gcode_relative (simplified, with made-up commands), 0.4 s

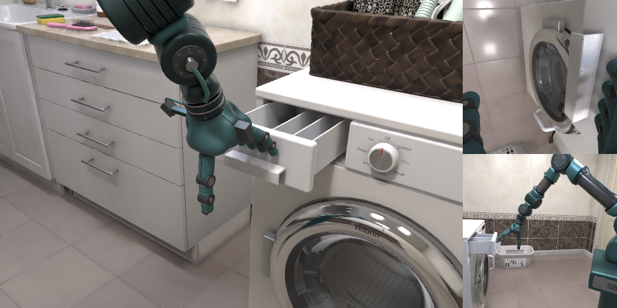R 680 32 773, 33 26 -91, 71 56 42, 126, tips 0 -76 145, 35 73 147, 12 73 147, -12 73 147, -35 74 147. Camera 530 -578 1110, 21 88 -43, 97 -23 1

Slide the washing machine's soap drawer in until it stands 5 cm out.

G91 G1 X40.5 Y31.6 Z-0.1
M100 (index) 0.0 1.6 0.1
